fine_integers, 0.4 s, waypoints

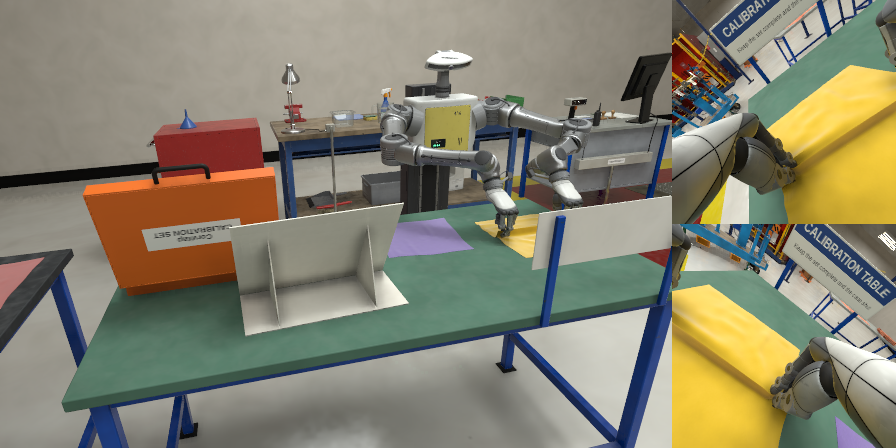R 769 -83 24, 1 0 -100, 100 3 1, 0, tips 17 40 135, 27 51 135, 7 53 135, -11 43 68. L 763 138 24, 1 0 -100, -100 -2 -1, 0, tips 17 -42 135, 26 -52 135, 6 -52 136, -11 -44 68. Base. Camera 1977 -888 630, -91 17 -38, 21 98 -5
76916,-8286,2364,21826,22498,139,0,1674,4003,13491,2694,5100,13471,702,5279,13537,-1078,4331,6824,76297,13755,2389,-22374,21921,-175,0,1703,-4164,13464,2649,-5216,13511,609,-5192,13565,-1104,-4353,6797,0,0,0

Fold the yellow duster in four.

76778,-8292,4562,21968,22471,14,0,2050,7278,12028,2100,3758,12890,504,3899,12729,-1076,4433,6318,76241,13763,4608,-22434,21969,-22,0,2074,-7314,12055,2077,-3682,12830,501,-3705,12691,-1104,-4457,6297,2,55,0
